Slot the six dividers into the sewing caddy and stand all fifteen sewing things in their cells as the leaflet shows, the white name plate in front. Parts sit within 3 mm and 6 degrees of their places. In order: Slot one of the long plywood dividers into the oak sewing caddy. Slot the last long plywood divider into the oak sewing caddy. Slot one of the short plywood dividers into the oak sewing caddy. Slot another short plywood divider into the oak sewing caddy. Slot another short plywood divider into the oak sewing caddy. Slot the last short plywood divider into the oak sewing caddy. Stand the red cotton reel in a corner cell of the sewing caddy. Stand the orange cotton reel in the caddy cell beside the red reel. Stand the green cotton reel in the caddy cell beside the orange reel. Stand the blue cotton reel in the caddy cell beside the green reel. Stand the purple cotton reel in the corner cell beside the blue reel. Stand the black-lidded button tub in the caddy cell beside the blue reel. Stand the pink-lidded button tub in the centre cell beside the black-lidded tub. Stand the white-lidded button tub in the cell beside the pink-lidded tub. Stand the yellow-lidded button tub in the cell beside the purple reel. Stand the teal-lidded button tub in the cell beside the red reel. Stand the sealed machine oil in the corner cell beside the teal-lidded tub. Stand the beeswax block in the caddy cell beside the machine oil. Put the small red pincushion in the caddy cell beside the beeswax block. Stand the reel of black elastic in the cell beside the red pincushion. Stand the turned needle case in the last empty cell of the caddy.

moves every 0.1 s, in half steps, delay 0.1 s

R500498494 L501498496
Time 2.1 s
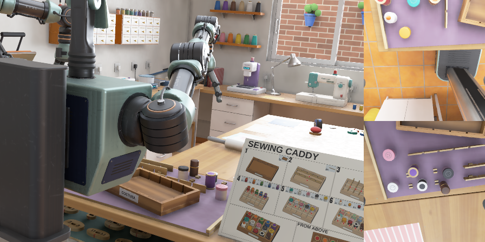C512 R522560640500600500416500554126t500425646i512574647m488574647e509524565 L409560627500600500584500445126t500575645i512426647m488426647e348495575

R500496494e502500501 L501494496
R500488494e500490500 L501486496e501486502
R502474494e500476500 L501474498e501476502
R500462494e502466501 L499462496e501464502
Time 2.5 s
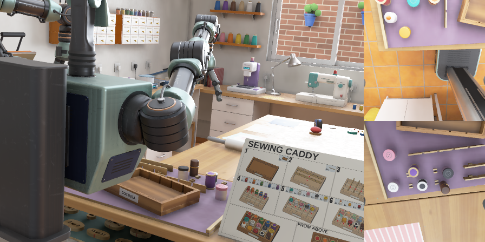C512 R522558640500600500416500554126t500425646i512574647m488574647e509523565 L409558627500600500584500445126t500575645i512426647m488426647e348494575

R500452494e503470505 L499452496e504454499
R500444494e506476508 L501442496e507448496
R502446494e505470505 L501444498e507446496
R502450494e501458502 L501448496e504450499
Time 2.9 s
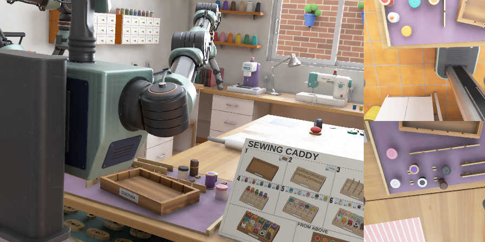C512 R521548640500600500416500554126t500425646i512574647m488574647e509517565 L408548627500600500584500445126t500575645i512426647m488426647e348486575

R501448496e500454500 L501448496e504450501
R499448496e500454500 L501448496e504450501
R499452496e500454500 L501452496e503452503
R500452494e500452500 L501452496e503452503
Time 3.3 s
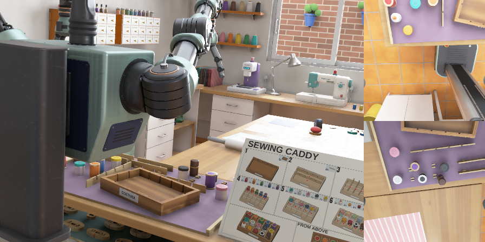C512 R522538640500600500416500554126t500425646i512574647m488574647e509508566 L409538627500600500584500445126t500575645i512426647m488426647e349475574

R502452494e500454500 L501452496e501454502
R502450494e500452500 L501450498e501452502
R502452494e500454500 L501452496e501454502
R499452496e500454500 L499450496e504452501
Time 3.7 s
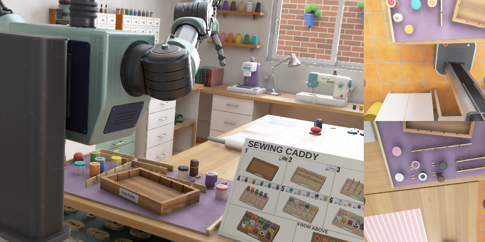C512 R522527640500600500416500554126t500425646i512574647m488574647e509495565 L409527627500600500584500445126t500575645i512426647m488426647e348463575

R499450496e500454500 L499448496e504450501
R500452494e500454500 L501450496e504452501
R502456494e501448498 L501456496e500454506
R502468494e498442493 L501468496e497464510
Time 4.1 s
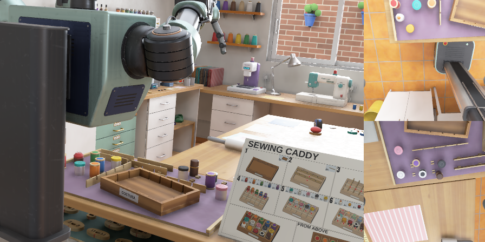C512 R521518640500600500416500554126t500425646i512574647m488574647e509487565 L409518627500600500584500445126t500575645i512426647m488426647e348455574

R502480494e497458495 L501480498e498476508
R500492494e499486498
Re502504501
hold
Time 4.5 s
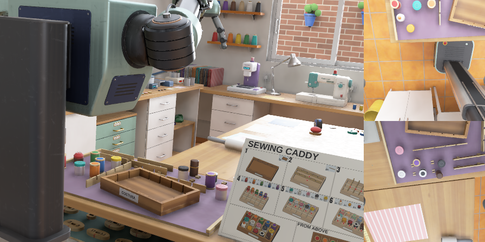C512 R522515640500600500416500554126t500425646i512574647m488574647e509479565 L409515627500600500584500445126t500575645i512426647m488426647e348451576

hold
hold
B500501499
B498503493
B494507483
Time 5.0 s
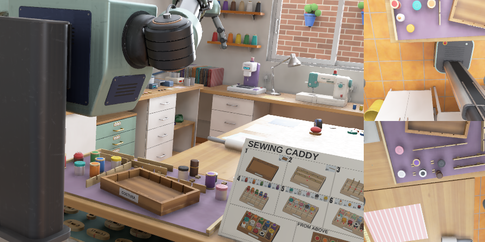C512 R522515640500600500416500555126t500425646i512574647m488574647e508479564 L409515627500600500584500445126t500575645i512426647m488426647e347451576

B490511472
L498496493 B487516462
B484520453
B481524445
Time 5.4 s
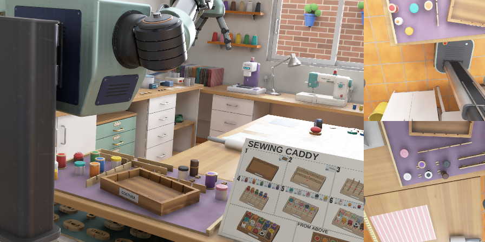C512 R526515633500600500420500560126t500425646i512574647m488574647e507479559 L412515628500600500580500439126t500575645i512426647m488426647e347451581

B479527437
B478530431
B476532425
B474535419
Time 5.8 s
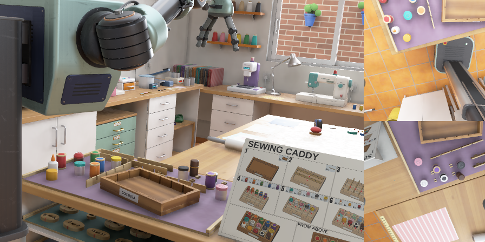C512 R533515612500600500434500575126t500425646i512574647m488574647e499479541 L420515630500600500566500425126t500575645i512426647m488426647e348450600

B474536416
B473537414
B473537415
B473537416
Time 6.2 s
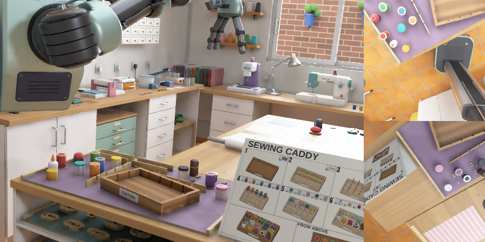C512 R536515586500600500454500589126t500425646i512574647m488574647e486479525 L431515630500600500546500411126t500575645i512426647m488426647e354450618

B474536418
B474534419
B476532425
B478529431
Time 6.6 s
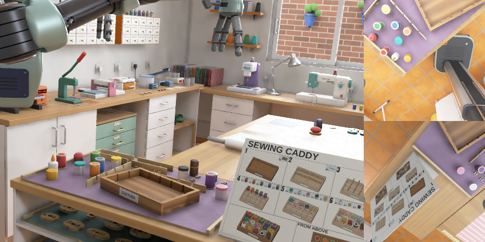C512 R533515561500600500475500597126t500425646i512574647m488574647e471480514 L442515629500600500524500403126t500575645i512426647m488426647e364450634

B481525440
B483522447
B485519457
B488514467
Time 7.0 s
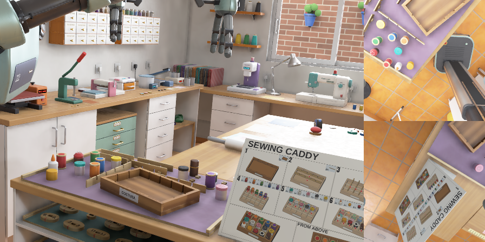C512 R528515544500600500492500600126t500425646i512574647m488574647e459479508 L449515625500600500508500400126t500575645i512426647m488426647e372450643

B492510476
B496506486
hold
hold
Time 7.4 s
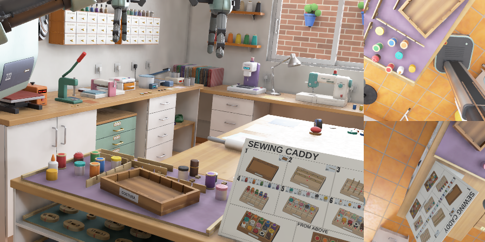C512 R525515538500600500498500600126t500425646i512574647m488574647e456479506 L451515624500600500502500400126t500575645i512426647m488426647e375450645

hold
hold
hold
R492498498
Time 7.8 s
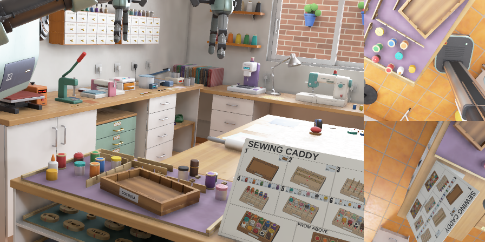C512 R526515538500600500498500600126t500425646i512574647m488574647e456479506 L452515624500600500502500400126t500575645i512426647m488426647e374450646

hold
L499500496500498500500
L500500494498496499500
L500502494498494501500
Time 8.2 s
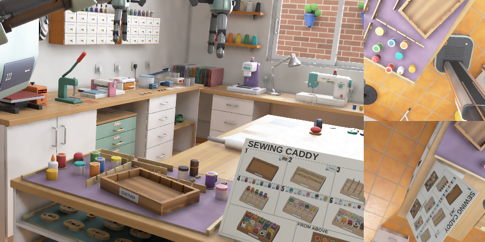C512 R526515538500600500498500600126t500425646i512574647m488574647e456480507 L451515624500600500502500400126t500575645i512426647m488426647e374450646

L499502496498494501500
L499504496496492501500
L500506494494490500500
L500508492493488502500
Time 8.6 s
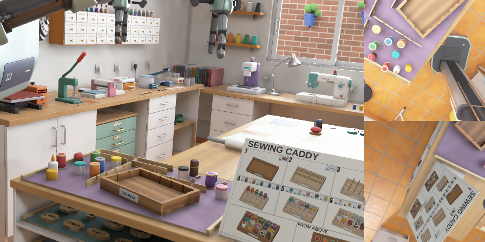C512 R526515538500600500498500600126t500425646i512574647m488574647e456480506 L452516623499600498507498400126t500575645i512426647m488426647e375451647

L500508492493486502500
L501508490493482504500
L501510488491480504500
L503512488490480506500
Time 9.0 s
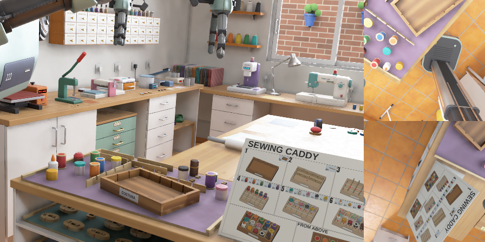C512 R526515538500600500498500600126t500425646i512574647m488574647e456480506 L452518622498600491519492402126t500575645i512426647m488426647e378454650

L501514488488478505500
L501512488488476505500
L502514486488474507500
L502516484487472509500
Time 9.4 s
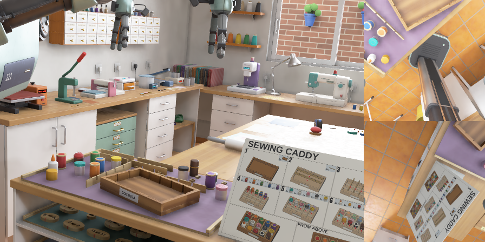C512 R526515538500600500498500600126t500425646i512574647m488574647e456480506 L453521620496599484533486407126t500575645i512426647m488426647e379457653

L502516484487472511500
L503516482486470513500
L505518483486466515500
L503520482486466515500
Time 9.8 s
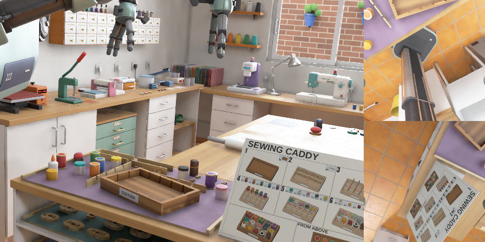C512 R526515538500600500498500600126t500425646i512574647m488574647e456480506 L454525617493596473552481417126t500575645i512426647m488426647e383461657

L502520484485464517500
L500520484484464521500
L501520482486462523500
L501520480485460525500
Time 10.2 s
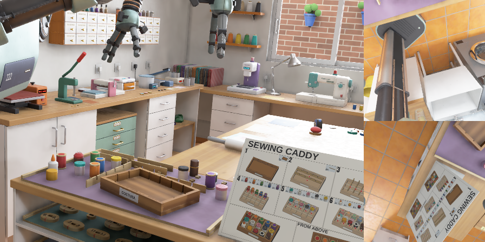C512 R526515538500600500498500600126t500425646i512574647m488574647e456480506 L455529613489591460574481435126t500575645i512426647m488426647e386468662

L502520478485458527500
L502522478484458529500
L499522479484458531500
L499522479483456535500
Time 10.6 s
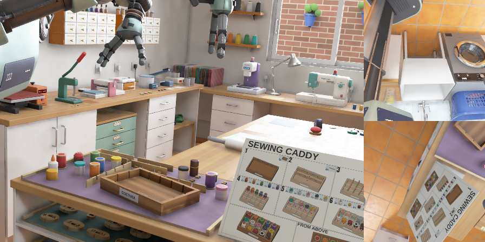C512 R526515538500600500498500600126t500425646i512574647m488574647e456480506 L457534609485582445593493465126t500575645i512426647m488426647e390479668

L499520479483456539500
L499520481484456543500
L499522479484458545500
L497522479483458547500
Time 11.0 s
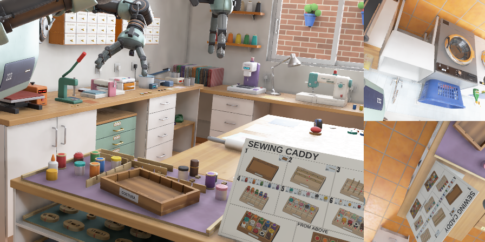C512 R526515538500600500498500600126t500425646i512574647m488574647e456480506 L457539605483570431598519495126t500575645i512426647m488426647e392489671

L504518478484458545500
L529504470481454532500
L559488466478448519500
L577478469477442510500
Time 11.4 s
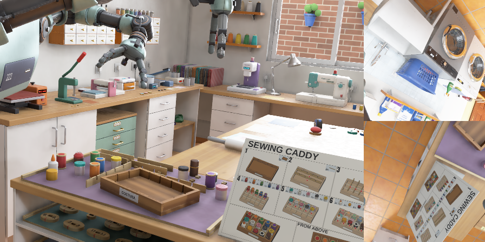C512 R526515538500600500498500600126t500425646i512574647m488574647e456480506 L460541600486557419588544517126t500575645i512426647m488426647e393496673

L587476477477440510500
L588476486476438512500
L591482499476436514500
L590484511476436514500
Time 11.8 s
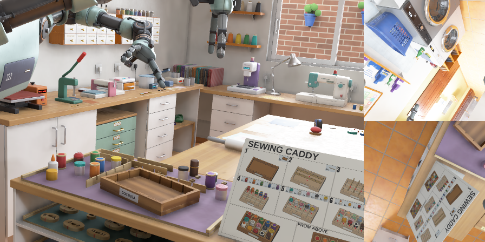C512 R526515538500600500498500600126t500425646i512574647m488574647e456480506 L481537595522541412567559544126t500575645i512426647m488426647e394496673

L588490525475436516500
L587494538476434519500
L584502551476432521500
L577508562475430522500
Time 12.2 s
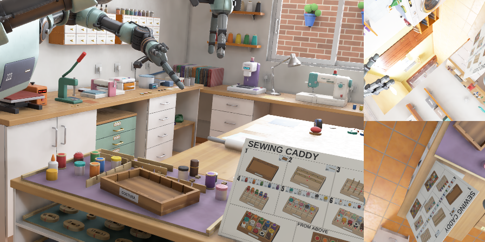C512 R526515538500600500498500600126t500425646i512574647m488574647e456480506 L500535602555532423535575556126t500575645i512426647m488426647e395495672

L566518571475430522500
L557526581477428525500
L544534590479430525500
L532540597479428525500
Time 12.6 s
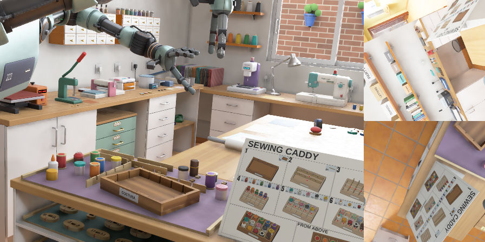C512 R526515538500600500498500600126t500425646i512574647m488574647e456480506 L515540618581533451494587549126t500575645i512426647m488426647e397495672

L517546602481428524500
L502554604483428526500
L485558606485428527500
L470558606487428526500
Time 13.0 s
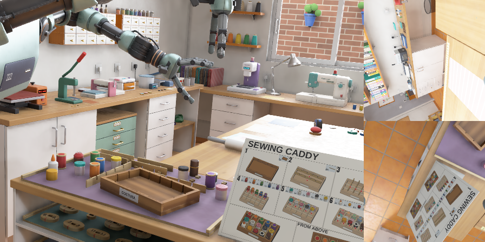C512 R526515538500600500498500600126t500425646i512574647m488574647e456480506 L519551640589544489459588523126t500575645i512426647m488426647e397496672

L452560603489426526500
L436562601493426527500
L427554590491430527500
L435534568476434521500
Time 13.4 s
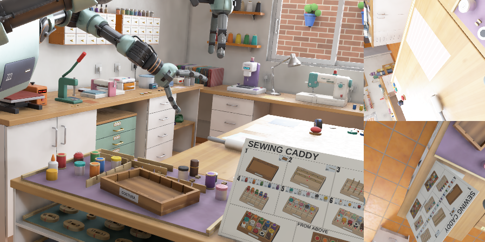C512 R526515538500600500498500600126t500425646i512574647m488574647e456480506 L510565662575560528440579490126t500575645i512426647m488426647e398497672

L449514538460442512500
L462504513448450507500
L467506491443456506500
L471506476440462507500
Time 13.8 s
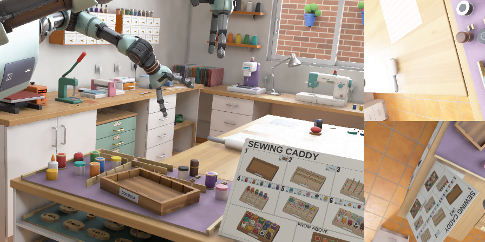C512 R526515538500600500498500600126t500425646i512574647m488574647e456480506 L500570669556576533446563444126t500575645i512426647m488426647e393505674

L476504458438466508500
L479498445438472508500e494530500
L482490433435476510500e496540501
L487480422435482510500e498550499
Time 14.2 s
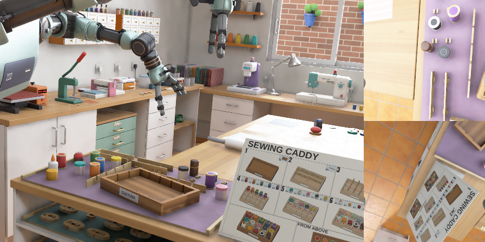C512 R526515538500600500498500600126t500425646i512574647m488574647e456480506 L496571660546588508460528413126t500575645i512426647m488426647e392512674

L489470414434488507500
L491460411436494508500
L493448409436500508500
L492436407434504505500
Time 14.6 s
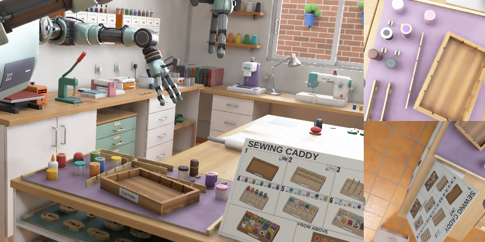C512 R526515538500600500498500600126t500425646i512574647m488574647e456480506 L495566644542587475467489406126t500575645i512426647m488426647e392518674

L491426411436508506500
L498448446456508501500
L516502502489506493500
L529548547517500490500
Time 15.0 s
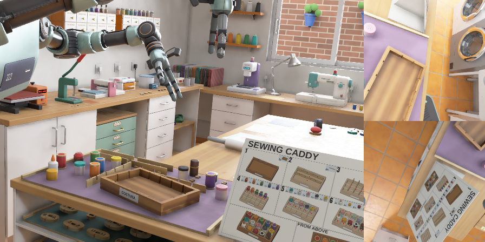C512 R526515538500600500498500600126t500425646i512574647m488574647e456480506 L495553627537571440465451420126t500575645i512426647m488426647e395529672

L532568560527498491500
L528570557526498495500
L524570552525498498500
L521568545527498501500
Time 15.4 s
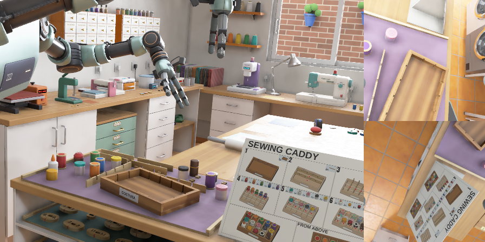C512 R526515538500600500498500600126t500425646i512574647m488574647e456480506 L502566638542576450462464415126t500575645i512426647m488426647e400541667

L517566538526498503500
L512566532524500504500
L509566529523500508500
L506564522520502509500
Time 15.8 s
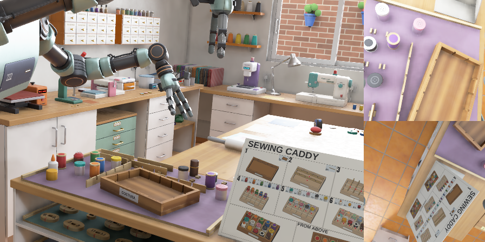C512 R526515538500600500498500600126t500425646i512574647m488574647e456480506 L506582648540585465463480409126t500575645i512426647m488426647e406553659

L504560516520502509500
L501558511518502511500
L500552508518502511500
L497550503517504513500
